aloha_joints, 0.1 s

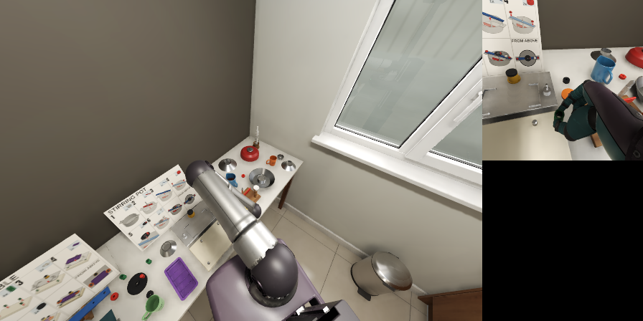R joints -13 83 -31 117 -33 -75 67, 448 -10 102, 8 49 -87, 99 -16 0, 6, tips 15 31 124, 16 61 126, 6 44 64, -10 41 57, -22 40 52. Torso joints 900. Base. Camera 15 117 989, 63 -32 -71, -46 -89 0
[-0.223, 1.443, -0.540, 2.035, -0.568, -1.315, 1.163, 0.06, 0.015, 0.031, 0.124, 0.016, 0.061, 0.126, 0.006, 0.044, 0.064, -0.010, 0.041, 0.057, -0.022, 0.040, 0.052, 0.900, 0.000, 0.000, 0.000]

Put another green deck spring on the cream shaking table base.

[-0.263, 1.450, -0.468, 2.042, -0.425, -1.252, 1.174, 0.00, 0.017, 0.043, 0.121, 0.018, 0.049, 0.122, 0.006, 0.044, 0.064, -0.010, 0.041, 0.057, -0.021, 0.040, 0.052, 0.901, 0.000, 0.000, 0.000]
